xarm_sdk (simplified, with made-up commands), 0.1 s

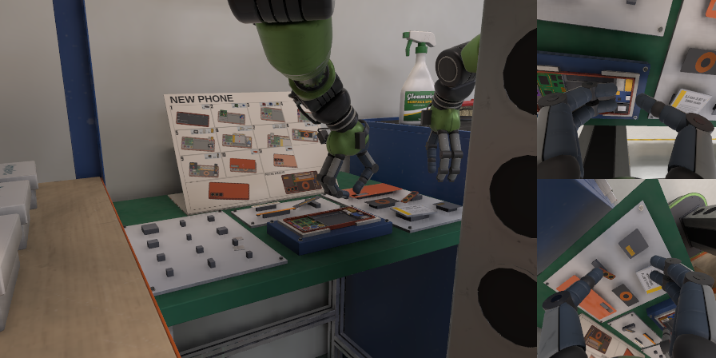R 298 -292 87, 0 0 -100, -87 50 0, 65, tips 0 -42 146, 12 40 147, -12 40 147. L 322 -64 55, 0 -7 -100, 2 -100 7, 22, tips 0 20 129, 12 -20 131, -12 -19 131. Base. Camera -282 428 271, 87 -44 -23, -46 -89 -2
right.set_servo_cartesian([297.8, -291.9, 86.5, -179.9, 0.1, -120.0])
right.set_gripper_position(438)
right.move_thumb(0.0, -41.8, 145.6)
right.move_index(11.5, 40.3, 146.7)
right.move_middle(-11.5, 40.2, 146.7)
left.set_servo_cartesian([322.1, -63.5, 55.5, 176.0, -0.1, 0.9])
left.set_gripper_position(149)
left.move_thumb(0.0, 20.0, 129.5)
left.move_index(11.5, -19.5, 130.9)
left.move_middle(-11.5, -18.9, 130.7)
base.move(0.0, 0.0, 0.0)

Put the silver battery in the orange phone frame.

right.set_servo_cartesian([297.6, -291.8, 86.6, -179.9, 0.1, -120.0])
right.set_gripper_position(440)
right.move_thumb(0.0, -42.1, 145.6)
right.move_index(11.5, 40.1, 146.7)
right.move_middle(-11.5, 40.4, 146.4)
left.set_servo_cartesian([319.5, -24.4, 79.1, 176.0, -0.6, -6.9])
left.set_gripper_position(152)
left.move_thumb(0.0, 20.2, 129.6)
left.move_index(11.5, -19.8, 130.7)
left.move_middle(-11.5, -19.4, 130.6)
